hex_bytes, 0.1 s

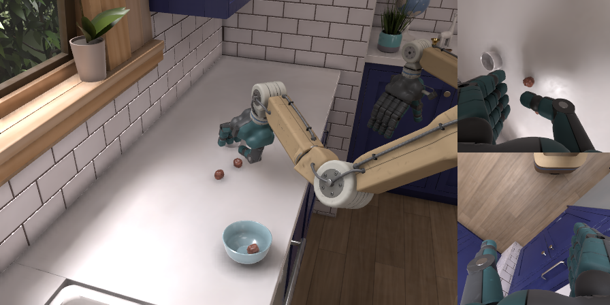R 633 740 1402, 0 100 0, -89 0 -45, 156, tips 0 -96 181, 43 93 184, 14 93 184, -14 93 184, -43 93 184. L 57 718 1129, -20 91 36, 44 41 -80, 30, tips 0 -13 164, 43 -68 184, 14 -68 184, -14 -68 184, -43 -68 184. Camera 787, 1 53 85, 100 -1 0

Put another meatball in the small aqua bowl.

800800800800800800000800800800800800800800800800800800800800800800800814824800800800CF7800800800800800800800800800800800800800800800
